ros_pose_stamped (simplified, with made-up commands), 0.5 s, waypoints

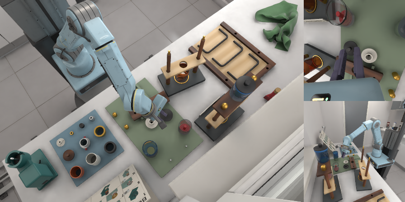R 637 134 132, 41 32 -86, 30 -93 -20, 18. Base. Camera 853 -21 1055, -31 18 -93, 61 79 -5
pose: {position: {x: 0.6373, y: 0.1341, z: 0.1318}, orientation: {x: -0.955, y: -0.125, z: -0.231, w: 0.136}}
gripper: {position: 0.0175}
base: {forward: 0.0000, left: 0.0000, turn_left: 0.000}

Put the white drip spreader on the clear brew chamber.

pose: {position: {x: 0.5829, y: 0.0882, z: 0.0868}, orientation: {x: -0.942, y: -0.138, z: -0.305, w: 0.015}}
gripper: {position: 0.0279}
